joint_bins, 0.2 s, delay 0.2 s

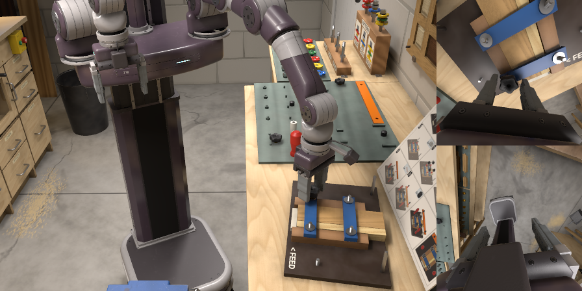R joints -11 -8 28 120 0 39 11, 322 -139 1161, 0 0 -100, 0 -100 0, 94. L joints 5 73 11 48 0 48 -166, 598 231 930, 0 0 -100, 32 -95 0, 49. Torso joints 859. Base. Camera 1322 -286 1630, -78 30 -54, 39 92 -4

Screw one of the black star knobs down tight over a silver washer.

128 128 128 128 128 128 128 255 128 127 128 129 128 128 186 132 128 128 128 128
